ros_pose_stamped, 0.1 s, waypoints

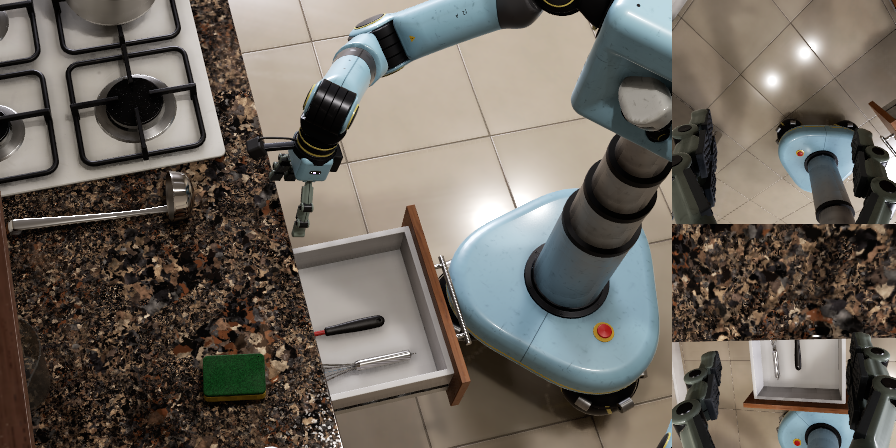R 507 -457 483, 33 -8 -94, -71 -68 -19, 98. L 614 241 400, 0 0 -100, 0 -100 0, 104. Camera 1255 -41 2103, -42 -18 -89, -51 86 6
right_pose: {position: {x: 0.5074, y: -0.4571, z: 0.4832}, orientation: {x: -0.900, y: 0.399, z: -0.170, w: 0.029}}
right_gripper: {position: 0.0984}
left_pose: {position: {x: 0.6145, y: 0.2410, z: 0.4004}, orientation: {x: -1.000, y: 0.000, z: 0.000, w: 0.000}}
left_gripper: {position: 0.1040}

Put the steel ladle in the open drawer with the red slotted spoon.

right_pose: {position: {x: 0.5294, y: -0.4960, z: 0.5130}, orientation: {x: -0.900, y: 0.399, z: -0.175, w: 0.030}}
right_gripper: {position: 0.1036}
left_pose: {position: {x: 0.6140, y: 0.2412, z: 0.4002}, orientation: {x: -1.000, y: 0.000, z: 0.000, w: 0.000}}
